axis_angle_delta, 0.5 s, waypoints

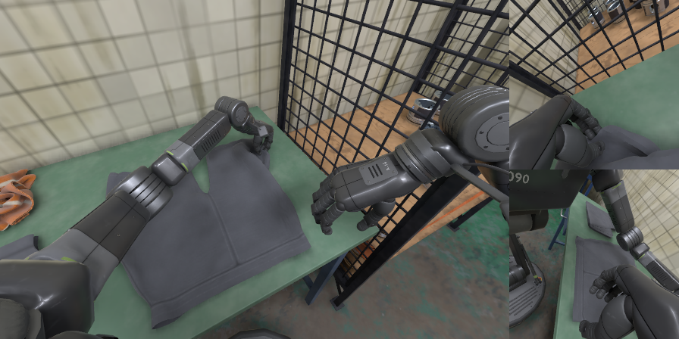R 328 -59 1013, 0 0 -100, -30 95 0, 44, tips 15 18 124, 21 76 125, 4 76 125, -13 77 121, -27 79 109. L 667 180 836, 0 0 -100, -87 49 0, 8, tips 14 -33 124, 21 -56 126, 4 -56 125, -13 -50 122, -28 -52 110. Base. Head 17 43. Camera 103 25 1353, 65 22 -73, 30 -96 -2

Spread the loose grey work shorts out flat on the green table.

right position: 0.0 0.0 0.0; rotation: -0.32 0.10 -0.94 0.9; gripper: 4.3; thumb: 0.0 0.0 0.0; index: 0.0 0.0 0.0; middle: 0.0 0.0 0.0; ring: 0.0 0.0 0.0; little: 0.0 0.0 0.0
left position: 0.0 0.0 -0.3; rotation: 0.00 -0.42 0.91 0.6; gripper: 0.0; thumb: 0.1 -1.0 -0.2; index: 0.0 1.1 -0.2; middle: 0.0 0.8 -0.1; ring: 0.1 0.3 0.0; little: 0.0 0.2 0.0
base: 0.0 0.0 0.0
